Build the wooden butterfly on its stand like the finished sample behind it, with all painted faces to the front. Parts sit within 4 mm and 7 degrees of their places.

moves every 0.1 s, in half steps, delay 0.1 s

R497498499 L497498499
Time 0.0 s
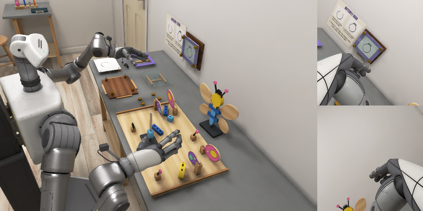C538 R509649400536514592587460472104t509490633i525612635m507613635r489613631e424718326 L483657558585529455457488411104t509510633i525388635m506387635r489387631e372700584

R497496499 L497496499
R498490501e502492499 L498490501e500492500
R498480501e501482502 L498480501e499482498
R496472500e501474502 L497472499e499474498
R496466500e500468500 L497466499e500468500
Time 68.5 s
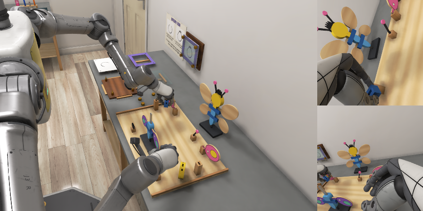C538 R508666399477564573595500530018t516534635i526568636m506567635r489543571e457611280 L520698515513593534403504525007t516467634i517433635m507453572r489456563e428612554

L488398468499498503500t501485496m500499497r500499498
L490398469499496503500t501485496
L491400465500494500500t501485496m500499498r500499499
L485408452500490500500t501485496r500499499e528442489
L481420435501484502500t501485496
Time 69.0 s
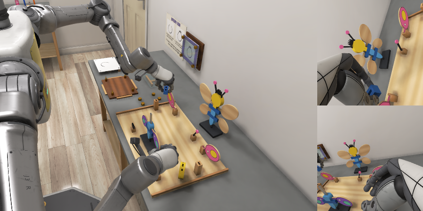C538 R508666399477564573595500530018t516533635i526568636m506567635r489543571e457611280 L517671506511593534402504521008t516467634i517433635m507452568r489454561e430595557

L478442418501478502500t501485495
L473462405501472502500t501485495
L471480400501468502500t502485495
L472494397500466500500t502486496e583522416
L472504397500470500500t502486496e579528406
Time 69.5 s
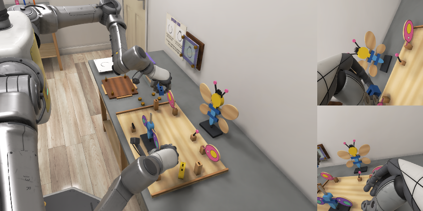C538 R508666399477564573595500530018t516534635i526568636m506567635r489543571e457611280 L510659482502593535400503497008t516466634i517433635m507452567r489454560e445591545

L471512400501476502500t502486496e568536406
L473522410500484500500t502485496e552542415
L477528425t502485496e537538430
L482532455500498500500t502485496e519532456
L491528482t502485495e508520477
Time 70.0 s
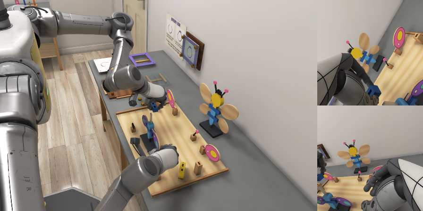C538 R508666399477564573595500530018t516533635i526568636m506567635r489543571e458611280 L504665458496593535402503482008t516466634i517433635m507452567r489454560e461600523

L497516497e503510490
hold
hold
hold
L495502498503492501500
L494506496505486502500e515496473
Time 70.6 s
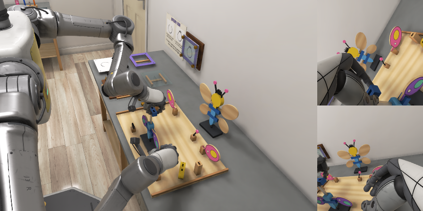C538 R508666399477564573595500530018t516534635i526568636m506567635r489543571e458611280 L504668457496593535402503481008t516466634i517433635m507452567r489454560e462603520

L495510498e515484477
L498510501e509484486
L497510503500498500500e504494494
L497510503
L496514501500500500500
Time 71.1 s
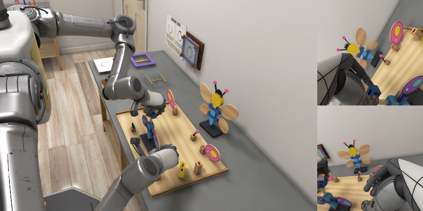C538 R508666399477564573595500530018t516534635i526568636m506567635r489543571e458611280 L503671457492592537403502475008t516466634i517433635m507452567r489454560e465601516

L496518501
L498526501
L498532501
L496540500
L496548501
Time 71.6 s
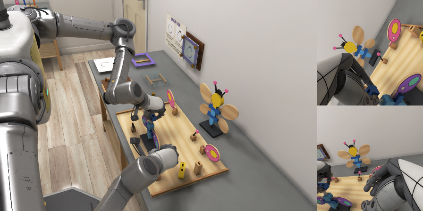C538 R508666399477564573595500530018t516534635i526568636m506567635r489543571e458611280 L503677457492592538403502474007t516466634i517433635m507452567r489454560e464605515

L496542501t502487496i502515495e497520493
L498522501t499494499i501507498
L494520500t500494498
Lt500493498
Lt500493498i501506498
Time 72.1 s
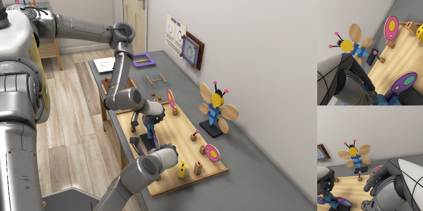C538 R508666399477564573595500530018t516533635i526568636m506567635r489543571e458611280 L503683457494592537403504474000t517458632i519443632m508451565r489454560e464608514

Lt500494498i501505498
L494518500t500495499i500503499
L494512500t500498500i500501500m500500501
L494506500t500500499i500499500
L494502502t500500499
L496498501t500500499i500499500
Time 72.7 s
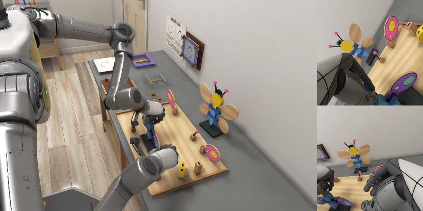C538 R508666399477564573595500530018t516533635i526568636m506567635r489543571e458611280 L503683457493593537403503474000t517460632i519443633m508450565r489454560e464608514

L496494500
L496492500t500501500i500498500r500500501
Lm500500501
hold
hold
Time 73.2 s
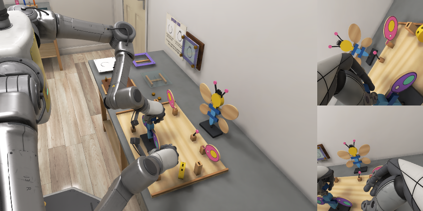C538 R508666399477564573595500530018t516533635i526568636m506567635r489543571e457611280 L503682457492592537403502475000t517461632i519440633m508451566r489454561e464608514

hold
Li500501500
hold
hold
hold
L496502501
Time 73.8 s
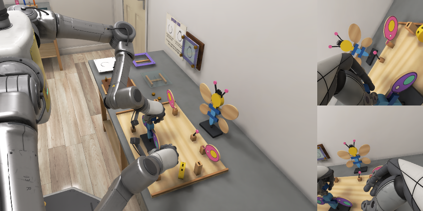C538 R508666399477564573595500530018t516533635i526568636m506567635r489543571e458611280 L503682457492592537403502474000t517461632i519440633m508451567r489454561e464608514

L496506501
L498510501
L498510501
L496510501t500499500
L496510501
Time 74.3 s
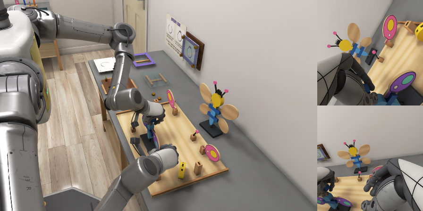C538 R508666399477564573595500530018t516534635i526568636m506567635r489543571e458611280 L503684457492592537403502474000t517461632i519441633m508451567r489454561e464609514

L498508501
L498508501
L498508501
L498508501
L496510501
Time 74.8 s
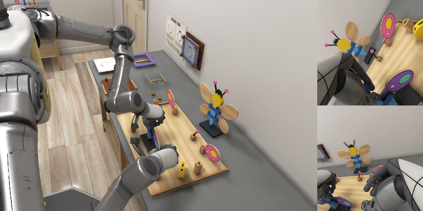C538 R508666399477564573595500530018t516533635i526568636m506567635r489543571e458611280 L503687457492592537403502474000t517461632i519441633m508451567r489454561e463611514

L496510501
L496510501e502500495
L498510501
L498508501
L498508501t500499501i499500500
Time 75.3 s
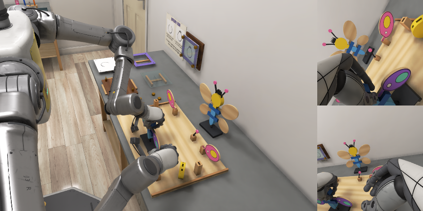C538 R508666399477564573595500530018t516533635i526568636m506567635r489543571e458611280 L503690457492592538403502475000t517461632i519441633m508451567r489454561e463612513

hold
Lt500499500
L496498501i500501500
hold
hold
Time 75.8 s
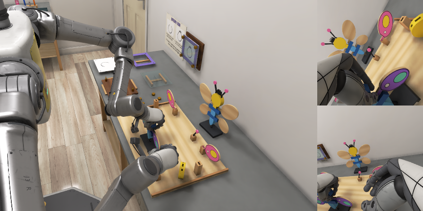C538 R508666399477564573595500530018t516533635i526568636m506567635r489543571e458611280 L503691457492592537403502475000t517461633i518440633m508451567r489454561e463613513

hold
Lt500501499i501500499
Lt499507500i500493500m500501503r500501502
Lt498514501i499484501m499500505r500502505
Li498485502m499504507r500503507
Li499491502m499502508r500501506
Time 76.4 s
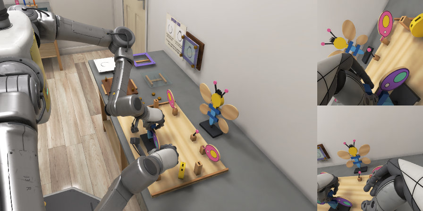C538 R508666399477564573595500530018t516533635i526568636m506567635r489543571e457611280 L503691457492592537403502475009t516468633i518433633m507451570r489455563e463613513

Lt499503501i499497501m500501507r500500505
Lm500499505r500500503
hold
hold
R512502508497500497500t500498500i500502500m500502501 L497480499t500498500m500500501
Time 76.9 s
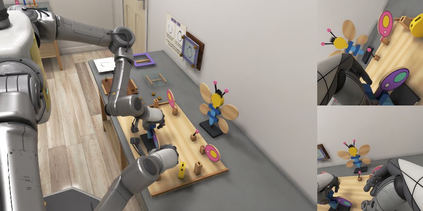C538 R508666399477564573595500530018t516533635i526568636m506567635r489543571e457611280 L503691457492592537403502475021t514476634i516423635m507453579r489457571e463613513

R528506517494500496500 L497460497t500494499i500505499m500500499r500500499
R547512527491498495500i500501500m500502500 L496446495497500499500t500499500i500501500m500500501r500500501
R561516534489498494500 L486440493493500498500t500498500i500501500r500500501e503470514
R572518540486498493500 L461454489483502496500t500503501i500499501e491482532
R577518543486498491500 L441472491472502494500e474504549
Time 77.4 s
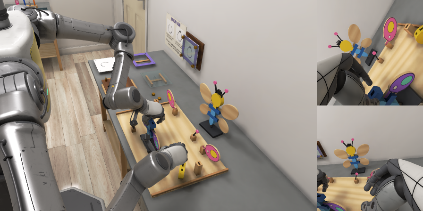C538 R518670405479569569595498531022t515532635i526569636m506570635r489543571e468612286 L502681455493593535403503475017t515473634i516425635m507453580r489457571e464608515

R578518545483498490500 L440476500467502494500t500502500
R578520545483498490500 L447478512465502492500
R580520544486498491500e571496566 L452488536465502492500
R580520544486498491500 L451502556465502494500
R580520544483498490500 L450510563464502495500e385510612
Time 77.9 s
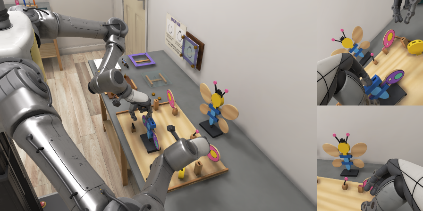C538 R541677416483580558594495534022t515532635i526569636m506570635r489543571e489612302 L488675456501600506403502476020t514475634i516424636m507453580r489457572e451610534

R578520545483498490500 L448510565463504493500e370502607
R577520543486500491500 L448508565463504493500
R574522542486500491500 L448510564463502493500
R564524537487498490500 L450510563465502492500
R549528532490498491500 L450510565465502492500e346482552
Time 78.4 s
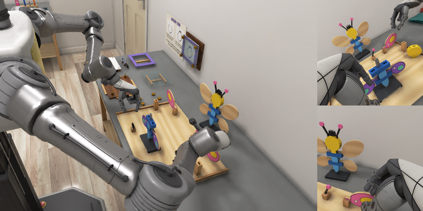C538 R564683427488588546593493537022t515532635i526569636m506570635r489543571e504611322 L475677472506596472402500478020t514475634i516424636m507453580r489457572e415611561

R528530521 L452510564463502493500e351476537
R509526512497502499500 L451512562463502493500e357480524
R498516501 L450514563462502491500e361494507
L451514562465504492500e364514493
L454514557467504494500e378534479
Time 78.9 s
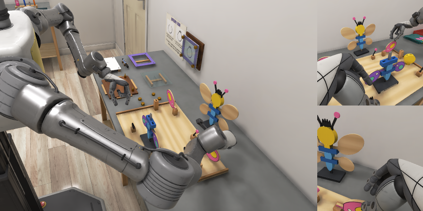C538 R571690433491591541592492538022t515532635i526569636m506570635r489543571e508614332 L463679488512581442402500480020t514475634i516424636m507453580r489457572e375607570

L461512550472502494500
L470512538480500497500
L482508524484500498500
L492504512
L497500503
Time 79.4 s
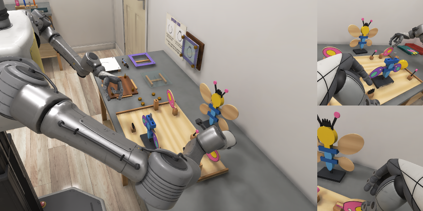C538 R571690433491591541592492538022t515532635i526569636m506570635r489543571e508615332 L454681499513565425401500483020t514475634i516424636m507453580r489457572e349616564

hold
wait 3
R499498498
R499498496 L499498496
hold
R499498498
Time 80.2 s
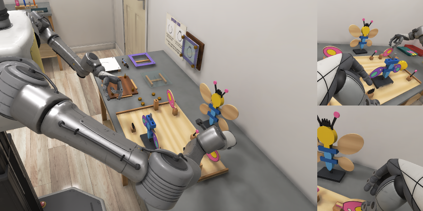C538 R571690432491591541592492538022t515532635i526569636m506570635r489543571e508615332 L453681499513564424401500483020t514475634i516424636m507453580r489457572e348616564

hold
hold
R500490496499502503500
R502484495498504505500
R501494497500504504500
R498508501
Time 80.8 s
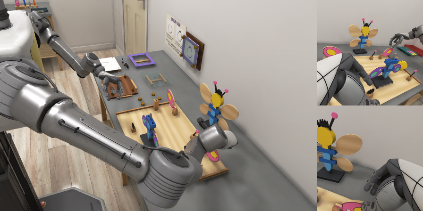C538 R572689432490591541593494537022t515532635i526569636m506570635r489543571e509612332 L453681499513564424401500483020t514475634i516424636m507453580r489457572e348616564

R496510501499500503500
hold
R499498498500500500500
hold
R497500499
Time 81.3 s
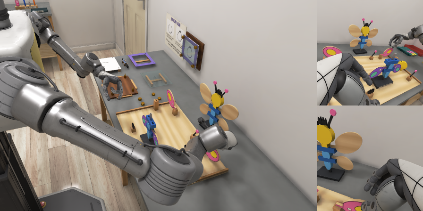C538 R572690432488591540593496536022t515532635i526569636m506570635r489543571e509613333 L453681499513564424401500483020t514475634i516424636m507453580r489457572e348616564

R497512503
R497526508
R497532508 L500500500
R497532508
R495528509
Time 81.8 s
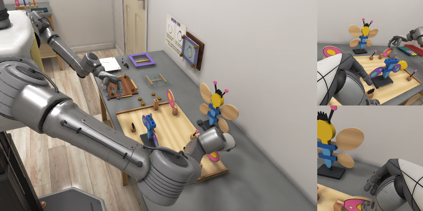C538 R572695434488591540593496536022t515532635i526569636m506570635r489543571e508617336 L453681499513564424401500483020t514475634i516424636m507453580r489457572e348616564

R496522506
R496512501
hold
hold
Rt501503500i500498500m500499500
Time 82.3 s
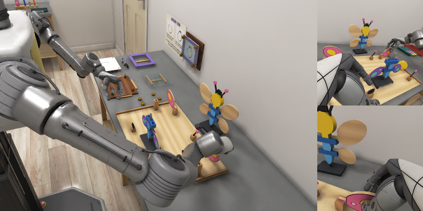C538 R571701435488591540593496536022t515532635i526569636m506570635r489543571e507621338 L454681499513564424401500483020t514475634i516424636m507453580r489457572e348616564

Rt501507500i500495500m500495500
Ri500495500
Rt501506500i500494500m500495500
Rt501505500i500494500m500495500
Rt501505500i500494500m500495500
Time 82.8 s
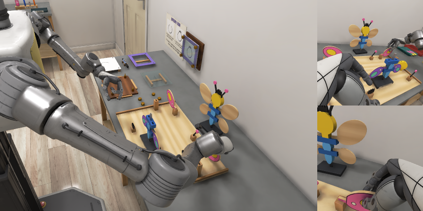C538 R571701435488591540593496536008t517539635i526563636m506564635r489543571e507622338 L454681499513564424401500483020t514475634i516424636m507453580r489457572e348616564

Rt501505500i500494500m500495500
Rt500500499i500499499m500495500
Rt501506498i499496498m500498499
Rt502515495i498493497m500496497r500500498
Rt503522492i497490497m500494496r500500497
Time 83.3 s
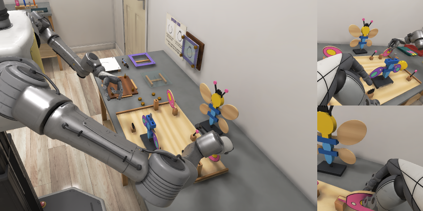C538 R571701435488591540593496536003t517540635i526559636m506559636r489543571e507621338 L454681499513564424401500483020t514475634i516424636m507453580r489457572e348616564

Rt503523491i497489496m500492495r500500497
Rt502521492r500500497
R499498496503500501500t502521492i498488495m499491496r500500497
R500494496505500502500t502521492r500500497
R502492493507500502500t502521492r500501497
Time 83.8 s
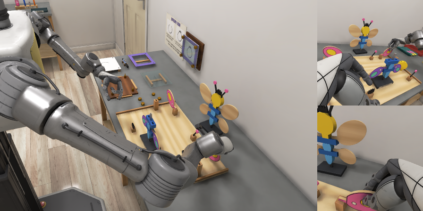C538 R571701435488590542593496536001t517542635i526559636m507559635r489544566e507622338 L454681499513564424401500483020t514475634i516424636m507453580r489457572e348616564

R502488493507500502500t502521492i497489496r500501497
R500476496t502522492r500501497
R497462497t502522492e510466494
R486454501t502521492r500501498
R469450504497500499500t502521491
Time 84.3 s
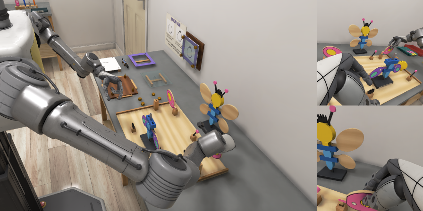C538 R571694435487588545593495536001t517542635i527559636m507560635r489545562e508618335 L454681499513564424401500483020t514475634i516424636m507453580r489457572e348616564

R444448509495500498500t502521491r500502499
R419450513492500497500t502521491
R407452515490500497500t502521492
R405452516490500497500t502521492e502478488
R405452516490500497500t502521492e505478496
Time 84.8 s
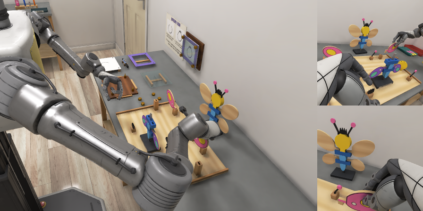C538 R552681438490592539593495535001t517542635i527559636m507559635r489547560e507613328 L453681499513564424401500483020t514475634i516424636m507453580r489457572e348616564

R407454515490498497500t502521492e507478502
R407454515490498497500t502521492
R405452516490500497500t502521492
R405452516490500497500t502521492
R406454518490500497500t502521492e519488538
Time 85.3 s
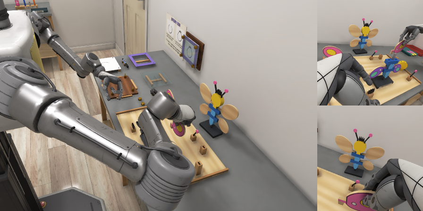C538 R527668442494595531593494535001t517542635i527559636m507559635r489547560e508608328 L454681499513564424401500483020t514475634i516424636m507453580r489457572e348616564

R414460517490500497500t502521492
R427468512490498497500t503521492
R449490507t503521492
R472510505496500501500t503521492
R487512501t503521492
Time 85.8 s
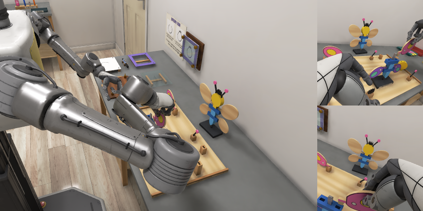C538 R509661445497597525593494536001t517542635i527559636m507559635r489547560e512608337 L453681500513564424401500483020t514475634i516424636m507453580r489457572e348616564

Rt503521492
Rt503521492
Rt503521492m499491495
R497500499t503521492
R496506495503502497500t503521492
R493510494504506494500t503521492
